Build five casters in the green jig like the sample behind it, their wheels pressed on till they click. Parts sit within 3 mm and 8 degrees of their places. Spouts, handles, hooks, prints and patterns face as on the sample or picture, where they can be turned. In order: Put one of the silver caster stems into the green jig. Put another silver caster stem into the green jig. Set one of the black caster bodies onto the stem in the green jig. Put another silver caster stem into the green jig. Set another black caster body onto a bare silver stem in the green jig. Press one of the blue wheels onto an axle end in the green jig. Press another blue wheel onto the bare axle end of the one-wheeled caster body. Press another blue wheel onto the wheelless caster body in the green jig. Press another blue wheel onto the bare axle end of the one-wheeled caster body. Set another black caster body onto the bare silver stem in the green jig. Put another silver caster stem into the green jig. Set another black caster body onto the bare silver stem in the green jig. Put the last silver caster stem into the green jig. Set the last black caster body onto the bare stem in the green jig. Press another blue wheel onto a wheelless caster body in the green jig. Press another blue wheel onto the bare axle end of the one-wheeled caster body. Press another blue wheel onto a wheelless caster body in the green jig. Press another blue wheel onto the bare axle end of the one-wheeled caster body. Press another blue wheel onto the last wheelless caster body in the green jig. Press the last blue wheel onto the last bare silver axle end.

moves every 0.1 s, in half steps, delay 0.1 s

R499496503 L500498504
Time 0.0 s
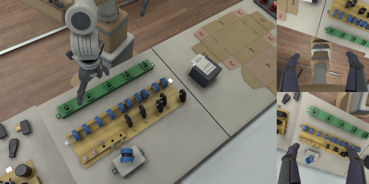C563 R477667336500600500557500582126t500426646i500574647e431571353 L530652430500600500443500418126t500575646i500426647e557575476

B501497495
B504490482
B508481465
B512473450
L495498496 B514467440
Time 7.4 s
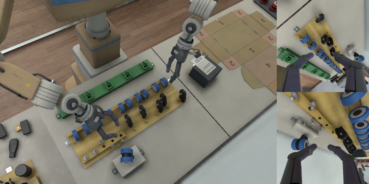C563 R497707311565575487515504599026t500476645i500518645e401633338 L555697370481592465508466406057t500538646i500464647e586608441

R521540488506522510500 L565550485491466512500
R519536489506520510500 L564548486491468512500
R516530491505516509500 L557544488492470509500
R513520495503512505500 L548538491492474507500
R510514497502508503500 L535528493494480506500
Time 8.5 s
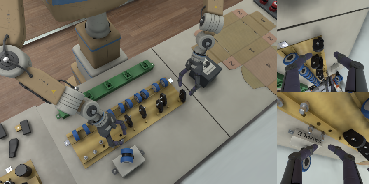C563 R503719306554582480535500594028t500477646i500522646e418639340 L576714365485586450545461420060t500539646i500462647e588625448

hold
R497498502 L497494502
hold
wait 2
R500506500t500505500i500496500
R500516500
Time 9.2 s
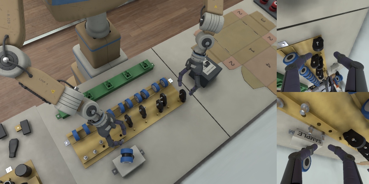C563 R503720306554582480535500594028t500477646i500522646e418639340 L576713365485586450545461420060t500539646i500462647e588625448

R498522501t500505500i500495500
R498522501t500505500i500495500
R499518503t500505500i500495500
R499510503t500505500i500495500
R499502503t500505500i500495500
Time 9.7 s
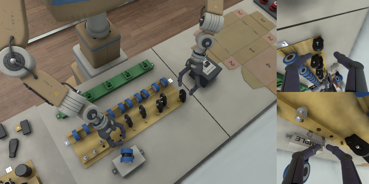C563 R503726306554582480535500594013t500486646i500515646e421641342 L576713365485586450545461420060t500539646i500462647e588625448

Rt500505500i500495500
Rt500505500i500495500
Rt500501499i500498499 L499496503
Rt500504498i500492497
R497494502t500508496i500487494
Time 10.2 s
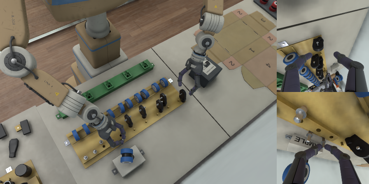C563 R503726306554582480535500594005t500489646i500511647e421642342 L576713365485586450545461420060t500539646i500462647e588625448

R499484503t500511495i500484492
R499466503i500485493
R499440503t500511495i500485493e486466480
R500418512
R508414537
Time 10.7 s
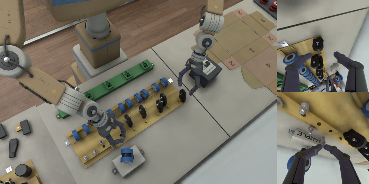C563 R503718306554582480535500594003t500490646i500510646e419638340 L576713365485586450545461420060t500539646i500462647e588625448

R516428567500496500500
R523460591500494500500
R528488604502494499500
R531506609503494501500
R530508612500494500500
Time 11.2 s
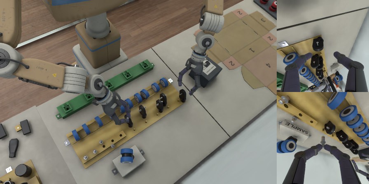C563 R509707326555582482532500595003t500490646i500510646e415635338 L576713365485586450545461420060t500539646i500462647e588625448

R527508611500494500500
R527508611500494500500
R528508608500494500500
R528508608500494500500e552522525
R528508608500494500500
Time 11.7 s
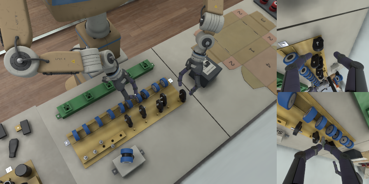C563 R517709354555582484527500596003t500490646i500510646e425642343 L576713365485586450545461420060t500539646i500462647e588625448

R529508610500494500500
R526508609503494501500
R525506608500494500500
R527508607500494500500
R527508607500494500500
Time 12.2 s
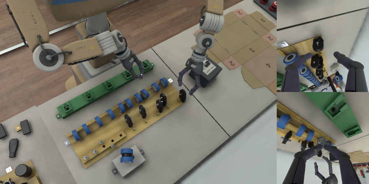C563 R525712383556582487522500598003t500490646i500510646e439649353 L576713365485586450545461420060t500539646i500462647e588625448

R524510602500494500500
R520512590
R513516562500498500500
R506516531
R501510513502498499500
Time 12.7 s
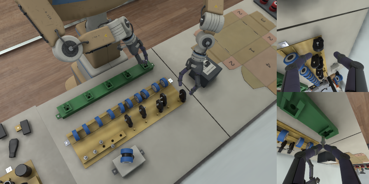C563 R531716405556582489518500598003t500490646i500510646e451655367 L576713365485585450545461420060t500539646i500462647e588625448

hold
hold
L497496502
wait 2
R496498498
hold
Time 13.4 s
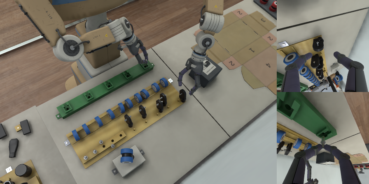C563 R531717405556582490518500598003t500490646i500510646e452654368 L576713365485585450545461420060t500539646i500462647e588624448

hold
hold
R498506501
R498514501502500499500
R498516501
R497514499
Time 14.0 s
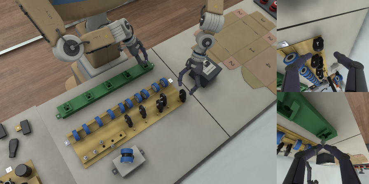C563 R531719405556582491518499598003t500490646i500510646e452654368 L576713365485585450545461420060t500539646i500462647e588624448

R498516501
R498518501
R498516501
R496514500
hold
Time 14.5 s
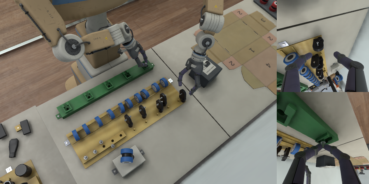C563 R531724405556582491518499598003t500490646i500510646e452654368 L576713365485585450545461420060t500539646i500462647e588624448

hold
R498498501
hold
Rt500508497i500489495
R497496499t500503499i500496499
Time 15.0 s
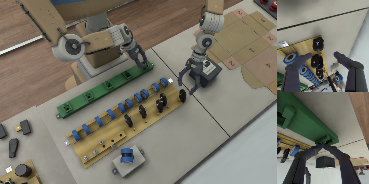C563 R531726405556582491518499598003t500490646i500510646e452654368 L576713365485585450545461420060t500539646i500462647e588624448

Rt500499500i500501500
Rt500497500i500503500
R496494500t500495500i500505500
R488484503t500487500i500512500
R478472499t500488500i500510500e491496484
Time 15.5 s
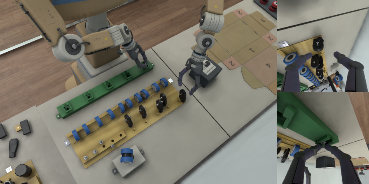C563 R531725405556582491518499598009t500488646i500513646e452654368 L576713365485585450545461420060t500539646i500462647e588624448

R464460482t500492500i500507500
R453452458t500498500i500502500
R453464430500504500500
R459482406498506501500
R465494396498506501500
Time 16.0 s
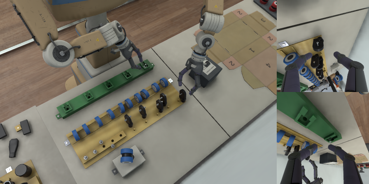C563 R522716397556582490519499598029t500477646i500522647e443653359 L576713365485585450545461420060t500539646i500462647e588625448

R466496393500506500500
R468494396499506498500
R468494396499506498500e444462456
R467496395500506500500
R467496395500504500500
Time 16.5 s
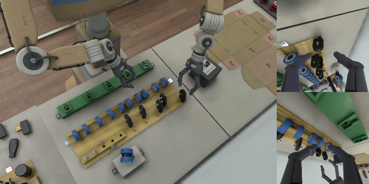C563 R513715366556582486525499597029t500477646i500522647e425643344 L576713365485586450545461420060t500539646i500462647e588625448

R466496393500504500500
R467496395498506501500
R467496395498506501500
R468496396500506500500
R468496396499506498500
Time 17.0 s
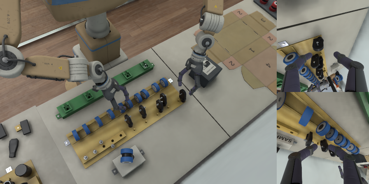C563 R504715338555582484529500596029t500477646i500522647e412636339 L576713365485586450545461420060t500539646i500462647e588625448

R469494398
R468496396498504501500
R469498398500506500500e502480492
R471504406500506500500
R472510417498506501500
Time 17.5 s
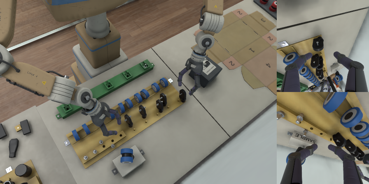C563 R497715313554582482533500595029t500477646i500522647e409633337 L576713365485586450545461420060t500539646i500462647e588624448

R482516446
R491518477
R498512497
R498504501
hold
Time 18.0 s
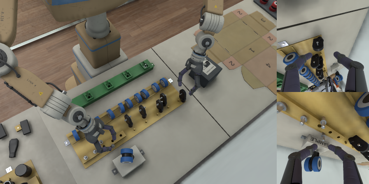C563 R493719300554582480535500594029t500477646i500522647e412633338 L576713365485586450545461420060t500539646i500462647e588624448

hold
hold
hold
R501496506
hold
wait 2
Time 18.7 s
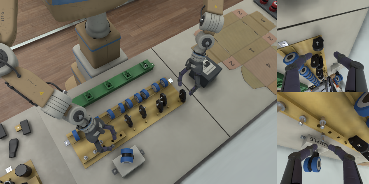C563 R493720301553582480535500594029t500477646i500522647e412633338 L576713365485586450545461420060t500539646i500462647e588624448

R501506502t500505500i500495500 L502520499500498500500t500495500i500505500
R500516500 L502546496
R500524500t500505500i500495500 L502562496t500495500i500505500
R498524501t500505500i500495500 L504560495497500499500t500495500i500505500
R499518503t500505500i500495500 L503546498t500495500i500505500
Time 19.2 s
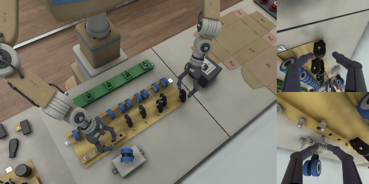C563 R493724300553582480535500594019t500482646i500518647e415636339 L577723363485586451546462420050t500534646i500467647e582632444

R499510503t500505500i500495500 L501526502t500495500i500505500
R499502503t500505500i500495500 L499510503t500495500i500505500
Rt500505500i500495500 Lt500495500i500506500
Rt500505500i500495500 Lt500495500i500506500
Rt500501499i500498499 Lt500498500i500502500
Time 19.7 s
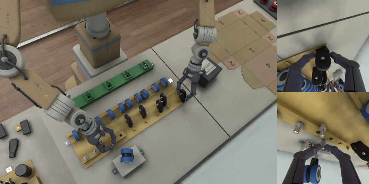C563 R493726300553582480535500594007t500489646i500512647e415637339 L577729363485585450546461420038t500527646i500473647e580635443

Rt500504498i500492497 Lt500489496i500517494
Rt500508496i500486493 Lt500477491i500534485
Rt500511495i500484492 Lt500468485i500545475
R499494503i500485493 Lt500470486
R499484503t500511495 L498488504t500469485i500545475
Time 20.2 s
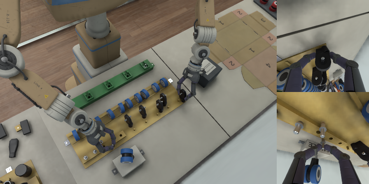C563 R493726300553582480535500594004t500490646i500510646e415637339 L577729363486585450546461420032t500524645i500475646e580635443

R499468503 L498478504t500470486
R500442507 L499464503
R501424518500498500500 L496448505
R506428547 L482438517
R511448579502496499500 L467438531501498502500
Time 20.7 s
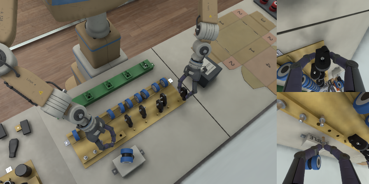C563 R493716301554582480535500594003t500490646i500510646e411632337 L577722363486585450546460420032t500523645i500475646e584631445

R515474598502494499500 L452458544503496501500
R516494607500492500500 L442476552504496502500
R518504610500492500500e509514504 L435486556502496503500
R518506610500494500500e516516504 L435492559502496503500
R518506610500494500500e522520506 L435496559504496502500
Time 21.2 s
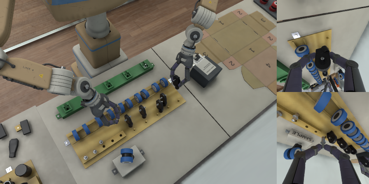C563 R497710325555582482530500595003t500490646i500510646e406632337 L564713374487586450549462421032t500523645i500475646e591626455

R517504608500494500500 L435496556
R518504610502492499500 L434496557503498501500
R517506608502492499500 L434496557504496502500
R516506607500494500500 L436498558504496502500e498510504
R518504610500494500500 L437502562502496503500e495512503
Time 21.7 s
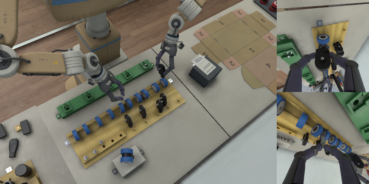C563 R503712357556582486524500597003t500490646i500510646e415640341 L546712390487587452552465422032t500523645i500475646e592629460

R516504607500494500500 L443506561501498502500
R516506607500492500500 L446512562
R514508600500494500500 L453514555
R513510587500494500500e550530534 L465514548
R509514559e535518524 L475510533
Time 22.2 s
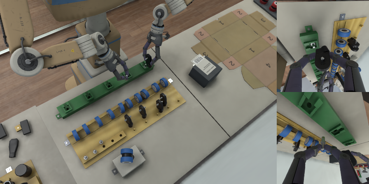C563 R507714381557582489519500598003t500490646i500510646e425648347 L533715404487587453554466423032t500523645i500475646e591634462

R505516532 L484506521
R498510513 L492502509
hold
hold
hold
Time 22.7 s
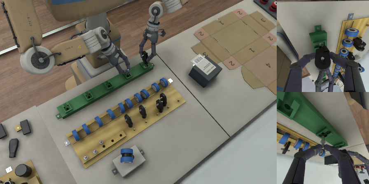C563 R508717390557582490518500598003t500490646i500510646e430651351 L530717409487587453554466423032t500523645i500475646e590637465

hold
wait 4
R499504498 L497500499502500499500
R499508498501500502500 L496504498503502501500
R500510500 L496510498
R498510501 L498514501
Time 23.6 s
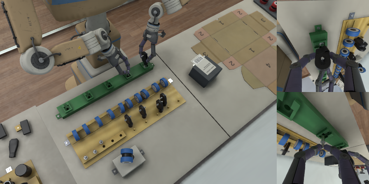C563 R508719389556582490518500598003t500490646i500510646e430651351 L530718408486588454553467422032t500523645i500475646e590637463

R498510501 L499516503503500501500
R497508502 L500518500
R498510501 L500524500504500502500
R498512501 L501530502
R500512500 L502536503505500501500
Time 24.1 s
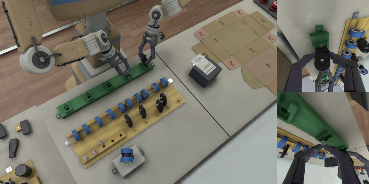C563 R508722389556582490518500598003t500490646i500510646e430651351 L529721408485588455554469422031t500523644i500475646e589639464

R500510500 L505540504507500500500
R500510500 L505534504
R500508500 L505530504i500543477
R501504502 L505518504
R498502501 L505506504502500499500
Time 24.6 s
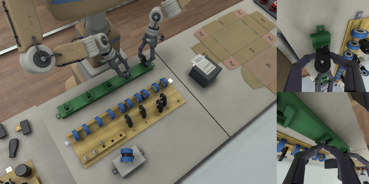C563 R508725389556582490518500598003t500490646i500510646e431652352 L529723408484588455554470421031t500525644i500477645e589640464

R498500501 L505506504
L504506502
hold
hold
L505514504504500511500
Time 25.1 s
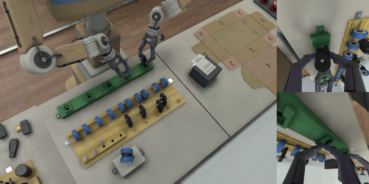C563 R508725389556582490518500598003t500490646i500510646e431652352 L529722408484588456553470421031t500525644i500476645e589640464

L506520503509502523500
L506530503509502520500
L505540504508502509500
L503538505
L501526506
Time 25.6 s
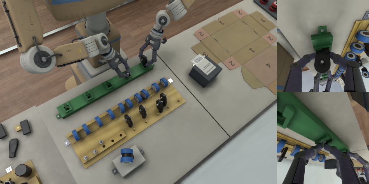C563 R508725390556582490518500598003t500490646i500510646e431652352 L530725408473587458555479420031t500524644i500476645e590639467

L501512506503500498500
L501500506
L500498504502500499500
hold
hold
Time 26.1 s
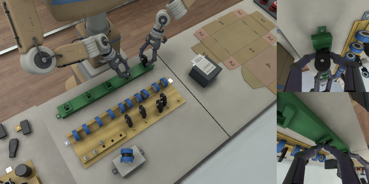C563 R508726389556582490518500598003t500490646i500510646e431652352 L530724408474587458555478419031t500524644i500476645e591639468

R498498501t500509496i500490496 L499498503t500476491i500534485
R499500498t500503499i500496499 L498498501500500500500t500492498i500513497
Rt500499500i500501500 L497498499t500501500i500499500
R497496499t500496500i500503500 L497494502t500503500i500497500
R489486502t500494500i500504499 L498484504t500505500i500496500e505486493
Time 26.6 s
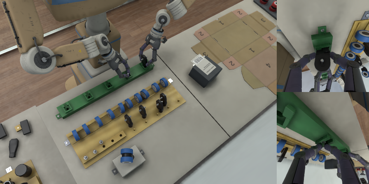C563 R508726389556582490517500598006t500490646i500512647e430652352 L530724408474587458555478420035t500526645i500474646e591639468

R480474498t500487500i500511499 L494470506t500513501i500488500
R470468471500502500500i500510500 L490448510i500488500
R462468439500504500500t500493501 L486426512t500508501i500491500
R463478415500506500500i500503501 L490412506
R466486402500506500500e443454461 L492408491
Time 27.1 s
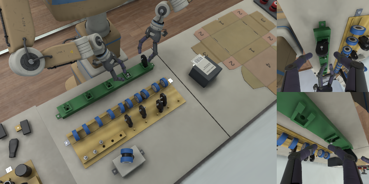C563 R501719378556582489520500598029t500477646i500522646e420647345 L528709410474587458555478420060t500539646i500462646e594630466

R469492395500506500500t500501500e444454468 L504436459499498494500
R468492394499506498500e446456474 L517470425497496488500
R469492395499506498500 L524500410499496487500
R469492395500508500500 L526514406498498489500
R469492395500508500500 L527520408498498489500e469500446
